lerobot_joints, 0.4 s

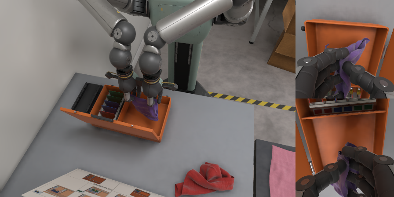R joints 133 23 -122 101 -67 36 -15, 528 -119 183, 1 3 -100, -100 0 -1, 0, tips 0 -6 142, 23 5 144, 0 12 146, -23 5 145. L joints 137 -1 -128 90 -50 47 2, 526 -26 183, 0 -2 -100, 100 0 0, 0, tips 0 5 142, 23 -3 144, 0 -12 147, -23 -5 145. Torso joints 591. Base. Camera 959 146 896, -51 -23 -83, -29 95 -9
{"right_j1.pos": 133.3, "right_j2.pos": 22.6, "right_j3.pos": -122.0, "right_j4.pos": 101.1, "right_j5.pos": -67.0, "right_j6.pos": 35.9, "right_j7.pos": -14.6, "right_grip.pos": 0, "right_thumb_x.pos": 0.0, "right_thumb_y.pos": -5.8, "right_thumb_z.pos": 142.1, "right_index_x.pos": 23.0, "right_index_y.pos": 4.8, "right_index_z.pos": 144.2, "right_middle_x.pos": 0.0, "right_middle_y.pos": 12.0, "right_middle_z.pos": 146.5, "right_ring_x.pos": -23.0, "right_ring_y.pos": 5.3, "right_ring_z.pos": 145.2, "left_j1.pos": 137.0, "left_j2.pos": -0.6, "left_j3.pos": -127.7, "left_j4.pos": 90.1, "left_j5.pos": -49.5, "left_j6.pos": 46.9, "left_j7.pos": 2.5, "left_grip.pos": 0, "left_thumb_x.pos": 0.0, "left_thumb_y.pos": 5.2, "left_thumb_z.pos": 142.2, "left_index_x.pos": 23.0, "left_index_y.pos": -3.5, "left_index_z.pos": 144.3, "left_middle_x.pos": 0.0, "left_middle_y.pos": -12.3, "left_middle_z.pos": 146.8, "left_ring_x.pos": -23.0, "left_ring_y.pos": -4.7, "left_ring_z.pos": 144.6, "t1.pos": 591.3, "forward.pos": 0.0, "left.pos": 0.0, "turn_left.pos": 0.0}

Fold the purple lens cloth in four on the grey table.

{"right_j1.pos": 134.2, "right_j2.pos": 16.8, "right_j3.pos": -118.8, "right_j4.pos": 96.5, "right_j5.pos": -68.1, "right_j6.pos": 40.2, "right_j7.pos": -12.2, "right_grip.pos": 0, "right_thumb_x.pos": 0.0, "right_thumb_y.pos": -0.2, "right_thumb_z.pos": 139.6, "right_index_x.pos": 23.0, "right_index_y.pos": 4.6, "right_index_z.pos": 144.2, "right_middle_x.pos": 0.0, "right_middle_y.pos": 4.9, "right_middle_z.pos": 143.9, "right_ring_x.pos": -23.0, "right_ring_y.pos": 2.1, "right_ring_z.pos": 143.8, "left_j1.pos": 140.9, "left_j2.pos": 5.9, "left_j3.pos": -129.2, "left_j4.pos": 94.5, "left_j5.pos": -50.7, "left_j6.pos": 48.4, "left_j7.pos": -1.4, "left_grip.pos": 0, "left_thumb_x.pos": 0.0, "left_thumb_y.pos": -1.8, "left_thumb_z.pos": 139.2, "left_index_x.pos": 23.0, "left_index_y.pos": -4.1, "left_index_z.pos": 143.9, "left_middle_x.pos": 0.0, "left_middle_y.pos": -2.3, "left_middle_z.pos": 143.8, "left_ring_x.pos": -23.0, "left_ring_y.pos": -3.4, "left_ring_z.pos": 144.0, "t1.pos": 591.4, "forward.pos": 0.0, "left.pos": 0.1, "turn_left.pos": 0.0}
